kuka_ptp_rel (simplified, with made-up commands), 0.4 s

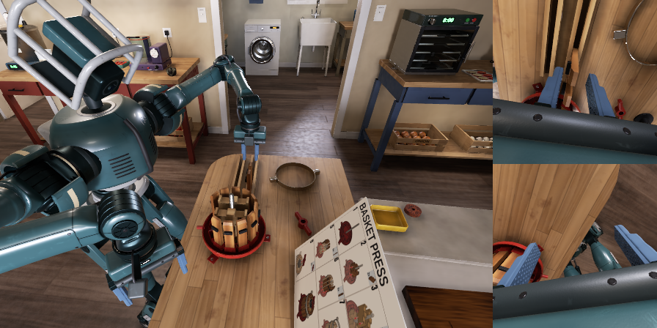R joints 134 61 -125 118 -70 85 85, 385 -272 1004, 1 1 -100, -57 -82 -1, 106. L joints 125 62 -122 121 -76 82 -22, 380 270 956, -1 0 -100, 96 26 -1, 34. Torso joints 344. Base. Camera 665 -440 1504, -31 73 -61, 93 38 -2

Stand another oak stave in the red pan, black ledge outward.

L: PTP_REL {A1 -0.63, A2 -0.08, A3 -0.19, A4 0.17, A5 -0.59, A6 -0.61, A7 0.26}
